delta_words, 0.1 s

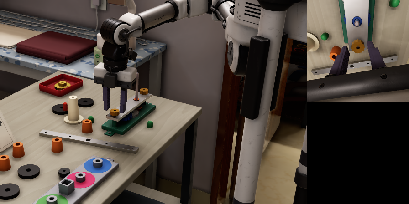R -85 639 1313, -1 100 0, 96 1 -29, 37. Base. Camera 716, 2 43 90, 100 -4 0

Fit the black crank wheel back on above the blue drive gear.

R left 10 up 25 away 8 ccw 1 open 32
